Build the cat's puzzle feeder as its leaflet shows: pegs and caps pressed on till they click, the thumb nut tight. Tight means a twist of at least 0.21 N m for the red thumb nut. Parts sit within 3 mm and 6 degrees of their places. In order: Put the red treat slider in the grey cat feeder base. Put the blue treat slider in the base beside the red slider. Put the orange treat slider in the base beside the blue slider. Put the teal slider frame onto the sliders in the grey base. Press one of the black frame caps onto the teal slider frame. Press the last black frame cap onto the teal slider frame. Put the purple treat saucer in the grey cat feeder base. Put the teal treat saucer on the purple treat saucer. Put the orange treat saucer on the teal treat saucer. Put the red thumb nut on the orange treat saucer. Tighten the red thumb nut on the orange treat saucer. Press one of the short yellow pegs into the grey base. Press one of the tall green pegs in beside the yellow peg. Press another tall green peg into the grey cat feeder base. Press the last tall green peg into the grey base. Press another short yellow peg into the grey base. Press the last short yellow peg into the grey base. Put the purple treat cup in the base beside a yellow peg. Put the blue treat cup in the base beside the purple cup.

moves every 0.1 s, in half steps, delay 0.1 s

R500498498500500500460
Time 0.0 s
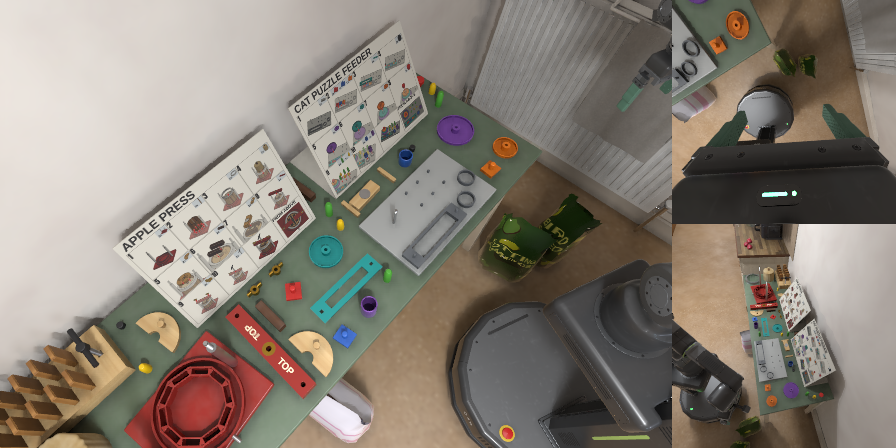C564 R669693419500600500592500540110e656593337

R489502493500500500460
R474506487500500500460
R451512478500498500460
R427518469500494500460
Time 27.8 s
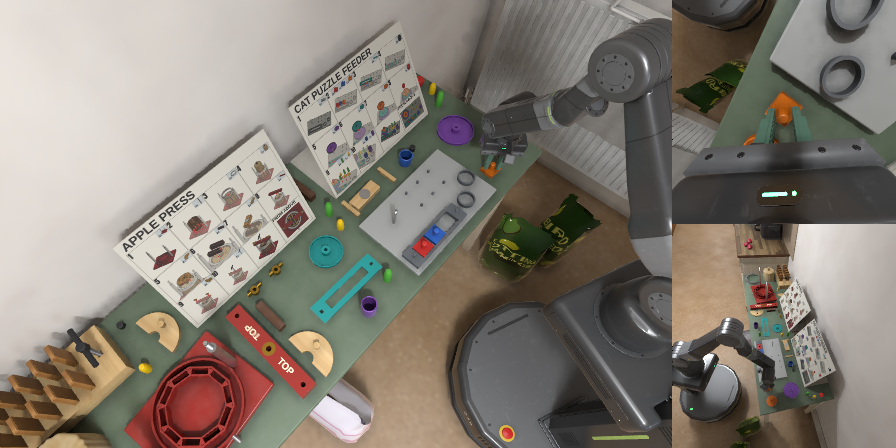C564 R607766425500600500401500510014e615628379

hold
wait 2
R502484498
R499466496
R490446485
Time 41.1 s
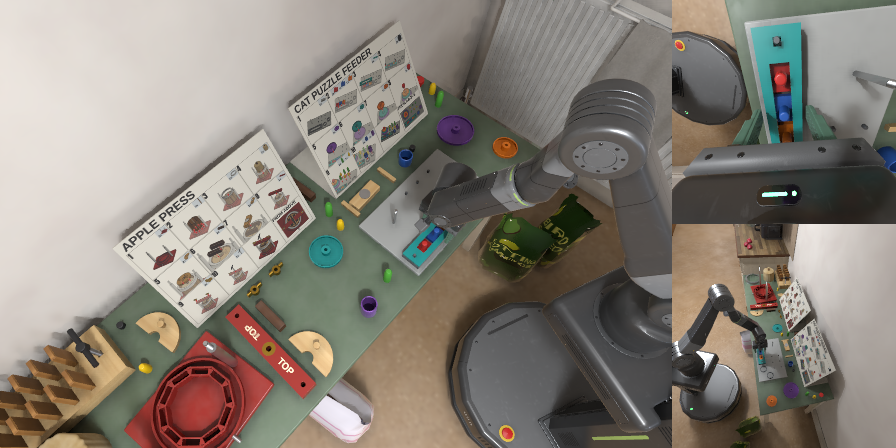C564 R561760371500600500428500569062e589620340

R498450533500506500467
R494462561500512500500
R492478584500518500500
R492490594500522500500
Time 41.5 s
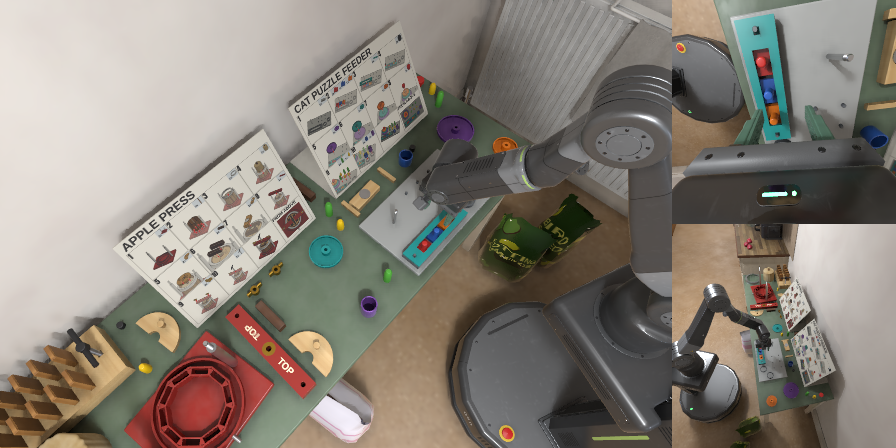C564 R559750381500600500433500574048e595616341

R490496598500526500500
R490496598500526500500
R490496598502524500500
R492496598502524502500
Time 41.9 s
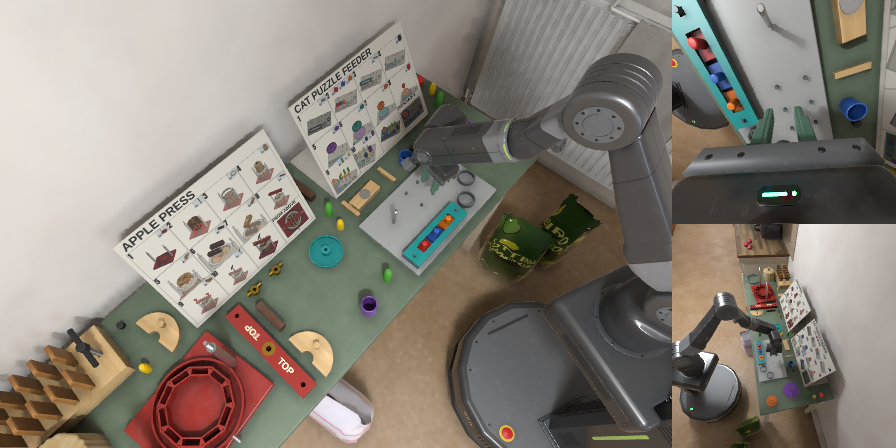C564 R557750403501600499448501585029e595621353

R492496598500526502500
R490496598500526500500
R490498596502524500500
R490498596502524500500
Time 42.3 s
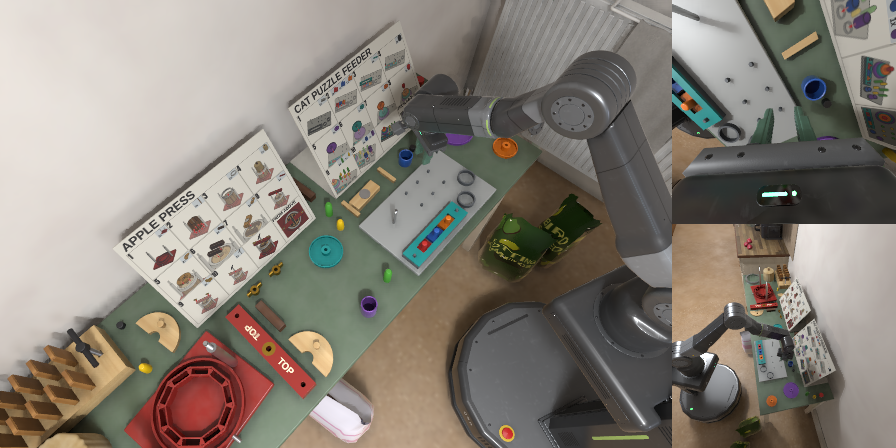C564 R554749425500600499465501594029e594630364

R493502588502520502500
R495512573500514502500
R496518549500508500500
R497522525
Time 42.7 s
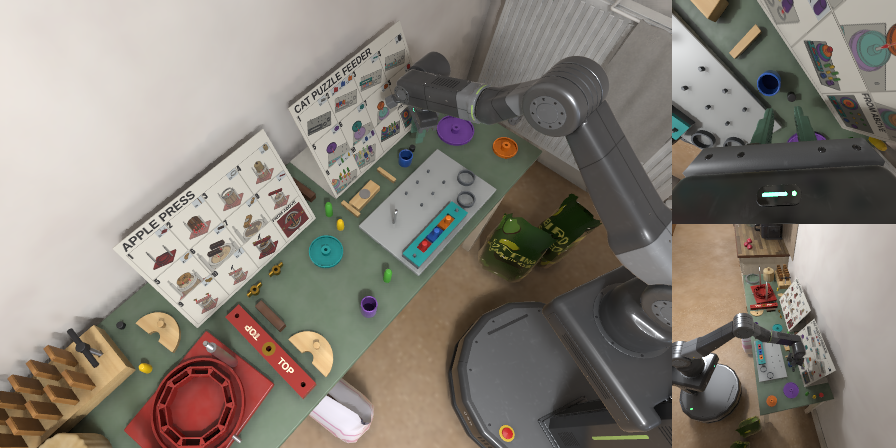C564 R552751443500600499478501598029e593642375

R499516508
R502506502
hold
hold
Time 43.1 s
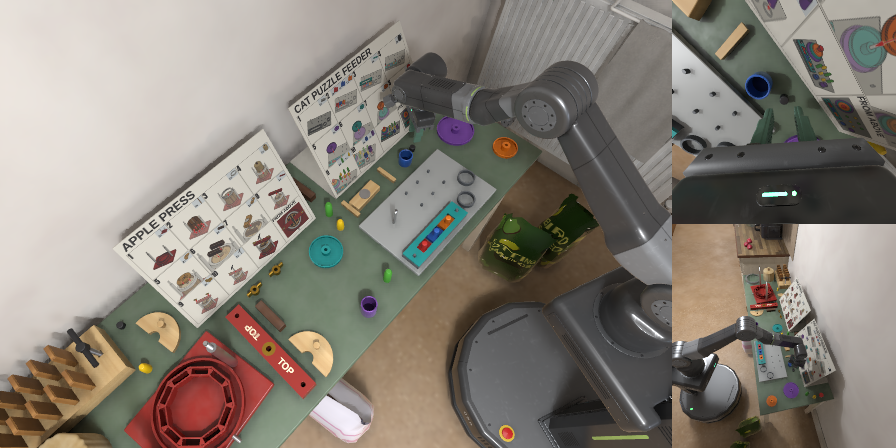C564 R552754445500600500479501598029e592647378

hold
R502508498
R502520500
R502534500
R502542500502500502500
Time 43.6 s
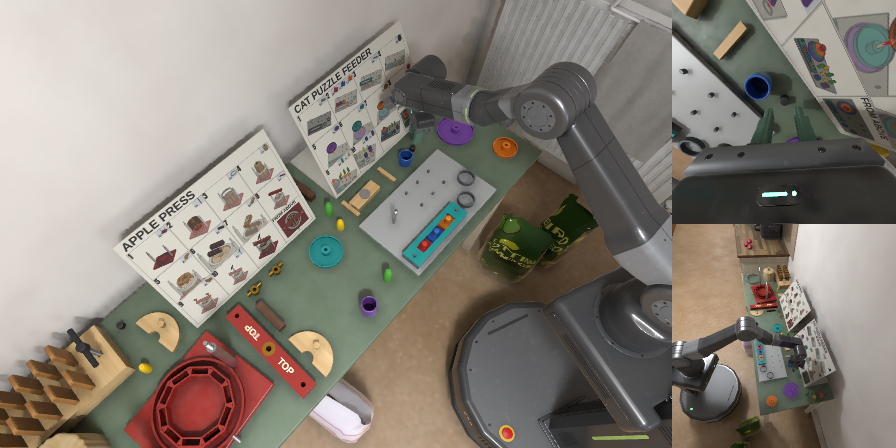C564 R552756445500600500479500598029e592648378

R502542500
R502540500
R502532500
R502522498500500500471
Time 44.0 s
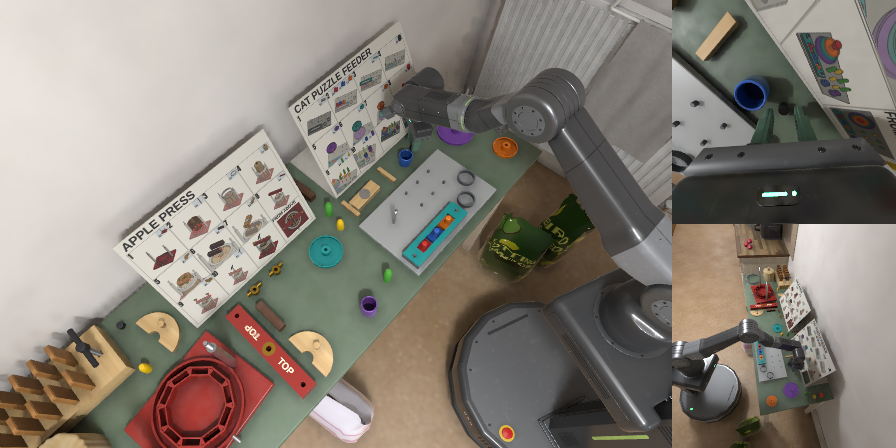C564 R552766446500600500479500598029e590653380

R502512498
R502506500
hold
hold
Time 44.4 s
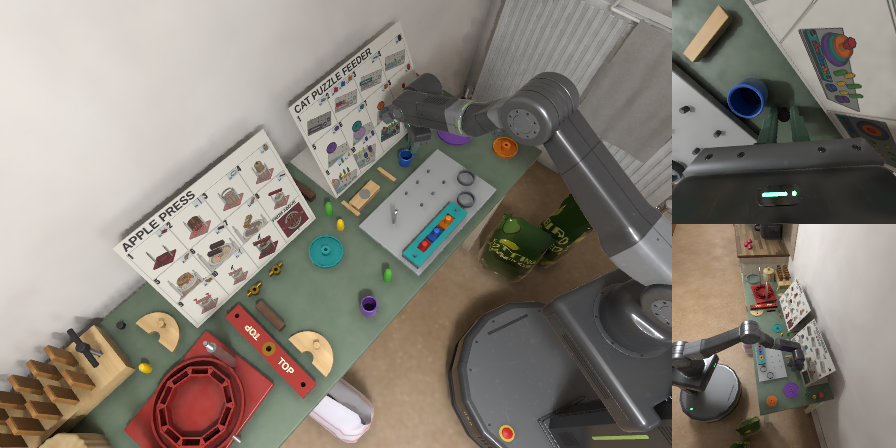C564 R552770445500600500479500598017e590656381

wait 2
R502484498
R504466498
R505446493500502500500
R508438483500506500500
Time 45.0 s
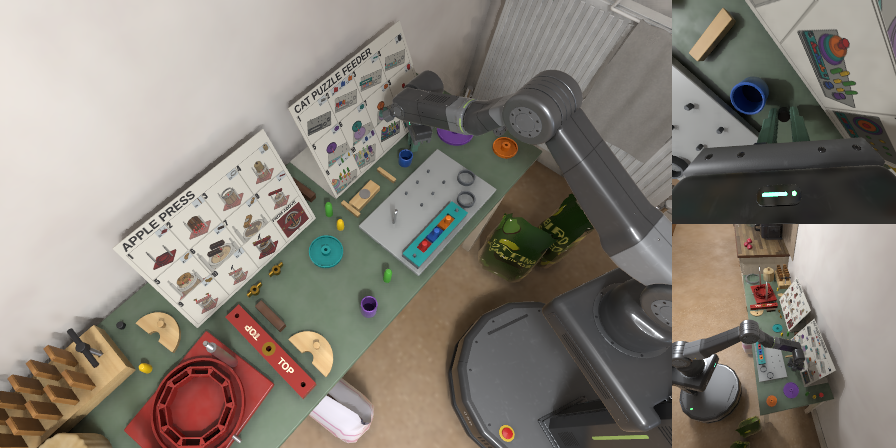C564 R552766445500600500479500598017e590653380

R517444460500512500500
R528458434500520500500
R534472417500526500500
R539484408498530500500
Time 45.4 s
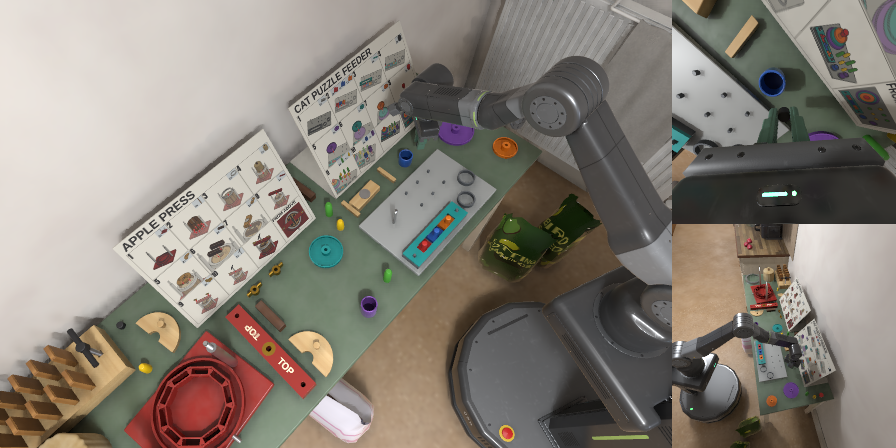C564 R556755437500600501488499599017e594640373

R540492406498530500500
R538494406500530500500
R538494406500530500500
R538494406500530500500
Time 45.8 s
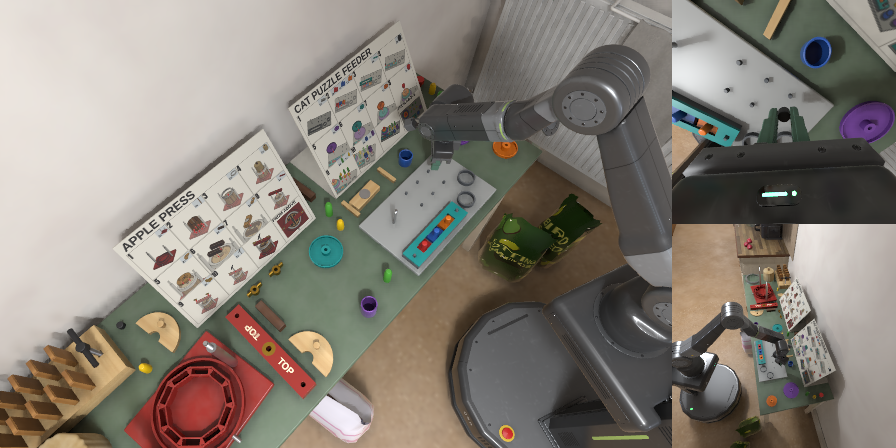C564 R564753417500600501511499599017e598626363

R541494408498530498500
R539496410498530498500
R533506423500522500500
R525516440500514500500
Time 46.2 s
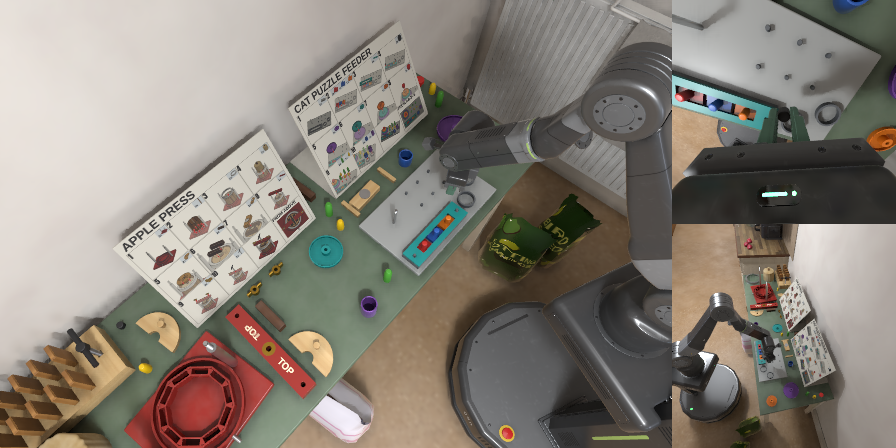C564 R573752396500600501534499594017e601617352

R516524464
R508524485
R503514496
hold
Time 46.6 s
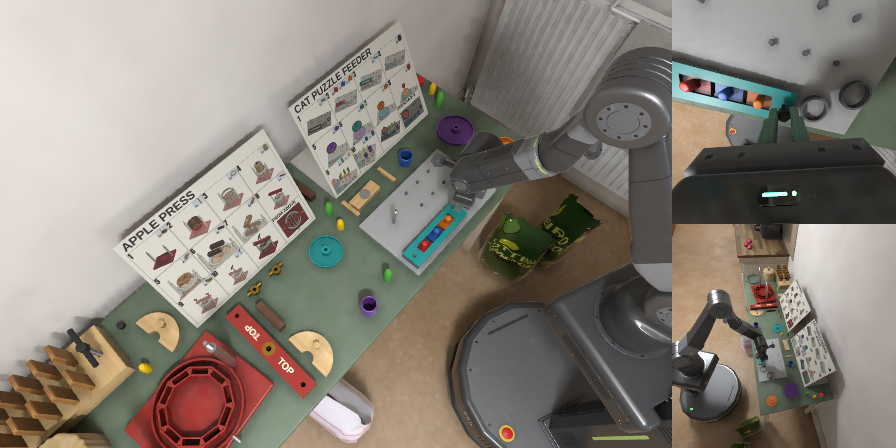C564 R576757388500600501540499592017e599617350

hold
R502500500
R500504500
R500506500500502502500
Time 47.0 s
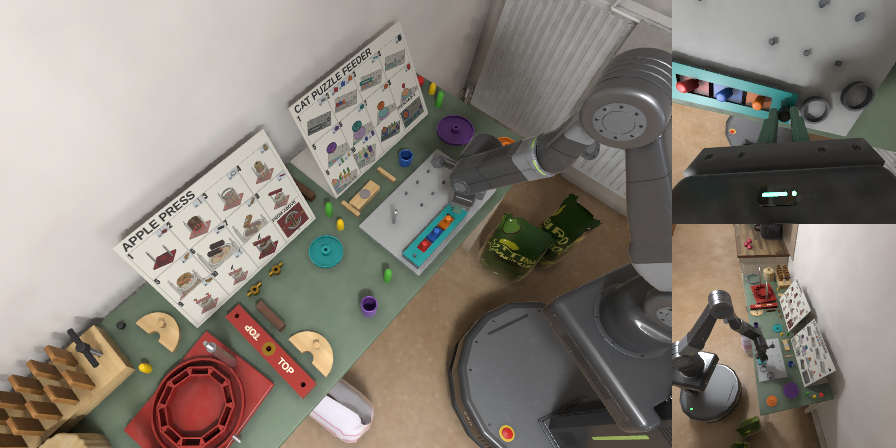C564 R576758388500600500540499592017e599617350

R502508500
R502510500500500500500
R502512498
R502510500
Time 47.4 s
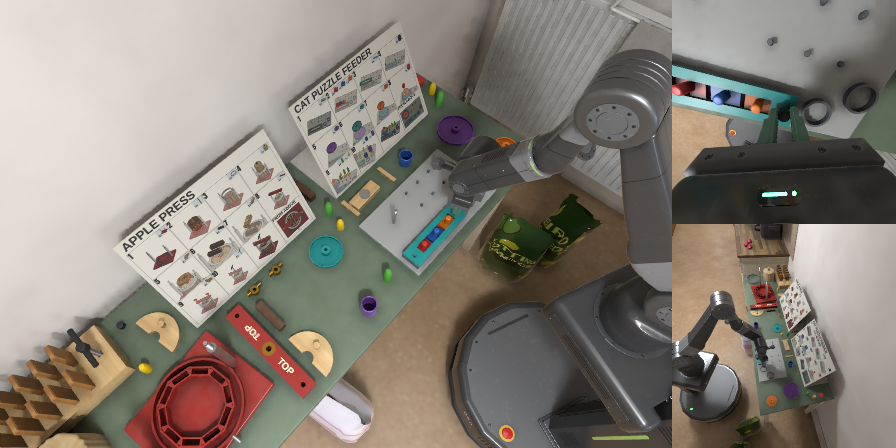C564 R576760388500600500540500592017e598619351

R502508500
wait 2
R502506500
R502502500
R502498500
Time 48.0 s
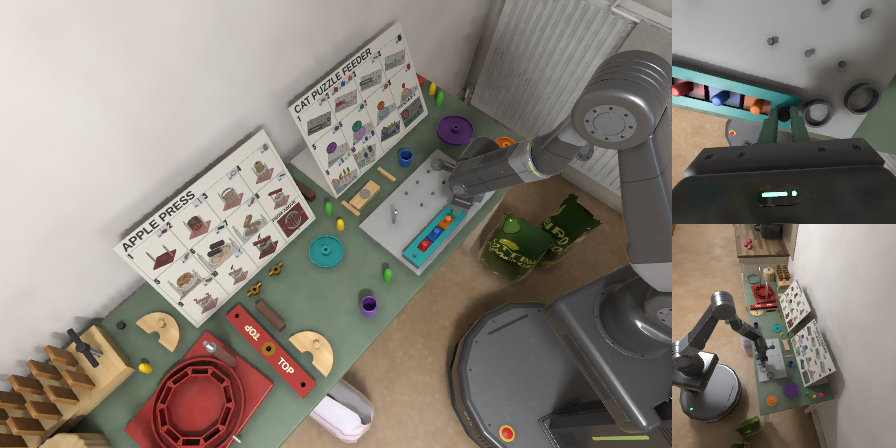C564 R576761388500600500540500592017e597619352

R502496500
hold
hold
R502496500500500500514
R502496500500500500510
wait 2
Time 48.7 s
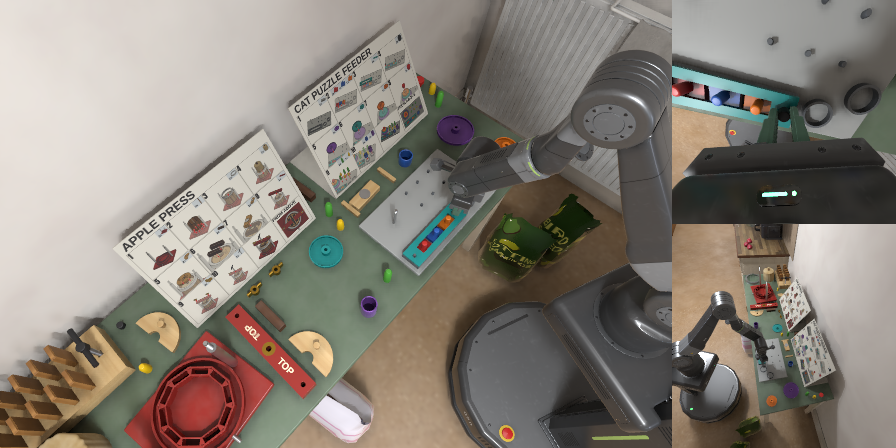C564 R576761388500600500540500592017e597619352

hold
hold
R502488500
R502472500
R497458504500506500503
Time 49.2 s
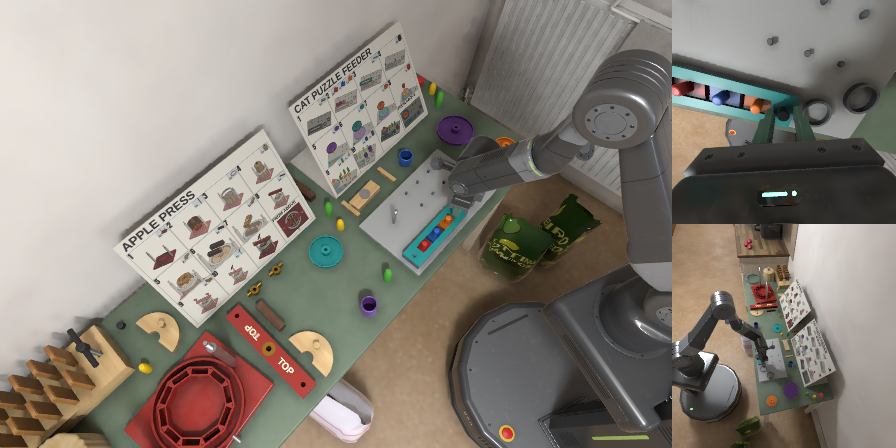C564 R576759388500600500540500592027e598618351

R490450515500518500500
R483454524500528498500
R483466524498532496500
R483476524498532498500
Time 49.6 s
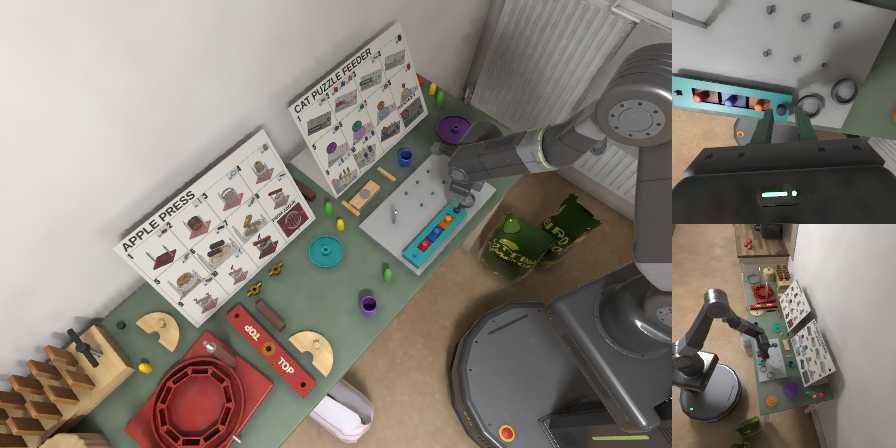C564 R574750391501600500551499586030e602614349

R483480524498534498500
R481482525498534498500
R479482527498534498500
R479484527498534498500
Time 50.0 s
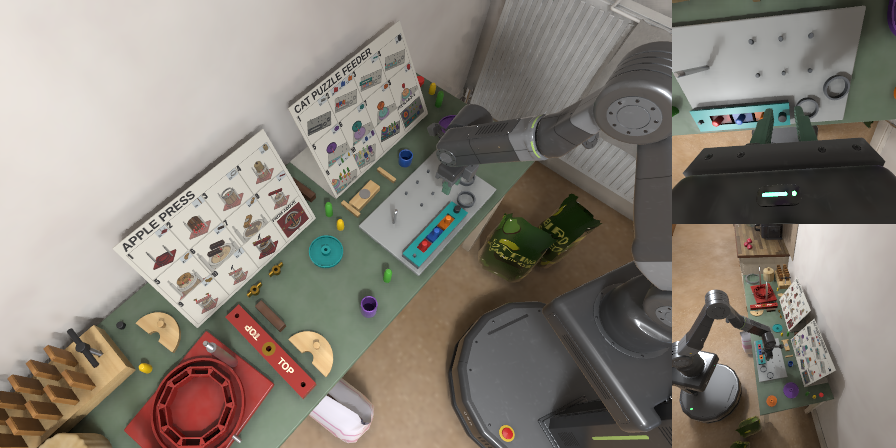C564 R569745397502600498571500570030e602615350

R481484527498534498500
R481484527498532498500
R481484527498532500500
R479484527498534500500
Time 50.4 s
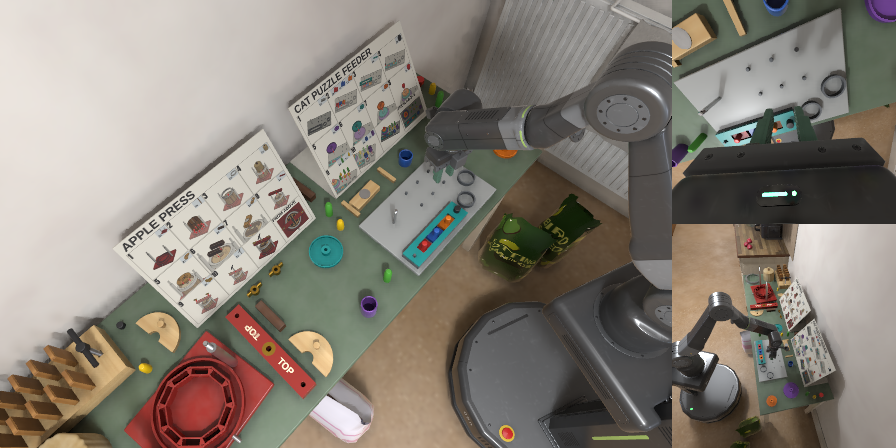C564 R564742403503600495587500549030e601617353

R479484525498534498500
R479486525498534498500
R481484527498534500500
R481484527496534501500
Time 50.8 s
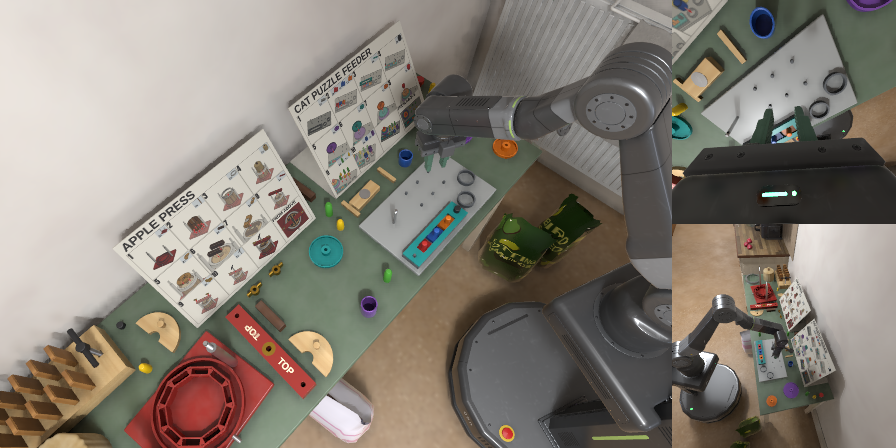C564 R559739409503600493597499525030e600620356

R479484527496532501500
R479484527498532500500
R479484527498534500500
R479484525496534502500
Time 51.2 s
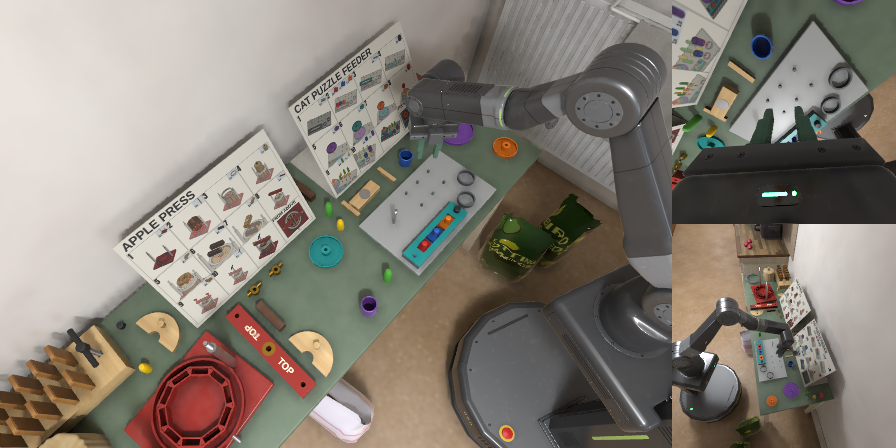C564 R554735415500599490600500499030e599623360

R479484527496534502500
R479484527498534500500
R479486527498534500500
R477482529498532502500
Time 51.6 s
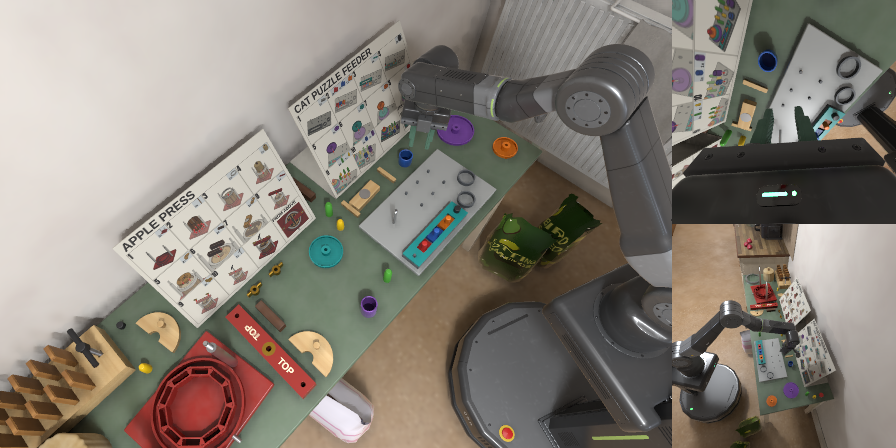C564 R549732421497599488596500473030e597627363

R474480534498530502500
R474480534498524502500
R479484529498514502500
R488490518500506500500
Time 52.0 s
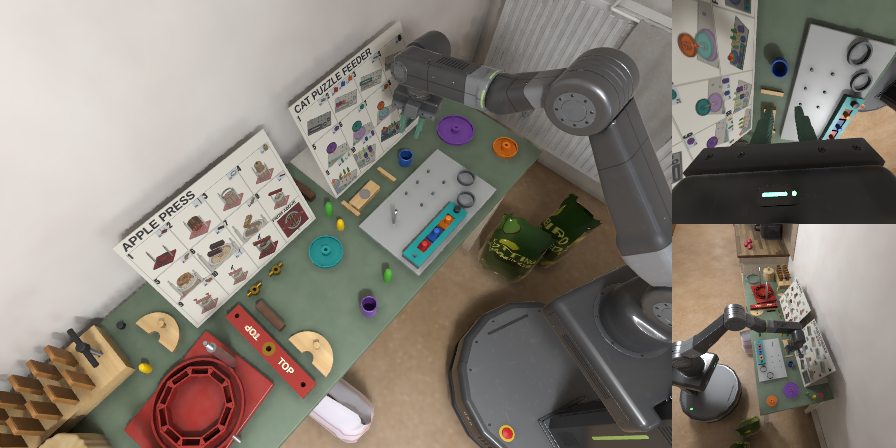C564 R543729428493599487588500452030e596631367

R497494506
hold
hold
hold
